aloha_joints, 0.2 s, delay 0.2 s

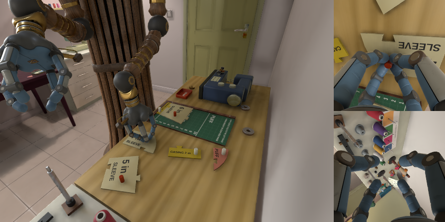R joints 42 -16 -39 122 0 -63 0, 642 -188 375, 74 7 -67, 67 -18 72, 60, tips 0 -40 179, 39 0 179, 0 39 179, -39 0 179. L joints -23 -3 -11 77 -14 -73 132, 460 59 30, 15 17 -97, 9 -98 -16, 9, tips 0 13 178, 14 0 178, 0 -16 178, -14 0 179. Torso joints 686. Base. Camera 1058 36 557, -82 18 -55, 24 97 -5
[-0.401, -0.048, -0.186, 1.350, -0.246, -1.280, 2.305, 0.05, 0.000, 0.013, 0.178, 0.014, 0.000, 0.178, 0.000, -0.016, 0.178, -0.014, 0.000, 0.179, 0.741, -0.277, -0.687, 2.134, 0.003, -1.092, 0.005, 0.30, 0.000, -0.040, 0.179, 0.039, 0.000, 0.179, 0.000, 0.039, 0.179, -0.039, 0.000, 0.179, 0.686, 0.000, 0.000, 0.000]

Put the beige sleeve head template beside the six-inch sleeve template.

[-0.397, -0.074, -0.181, 1.431, -0.245, -1.323, 2.239, 0.00, 0.000, -0.009, 0.163, -0.017, 0.000, 0.155, 0.000, 0.017, 0.154, 0.018, 0.000, 0.155, 0.741, -0.277, -0.687, 2.135, 0.003, -1.092, 0.005, 0.31, 0.000, -0.040, 0.179, 0.040, 0.000, 0.178, 0.000, 0.040, 0.178, -0.040, 0.000, 0.178, 0.686, 0.000, 0.000, 0.000]
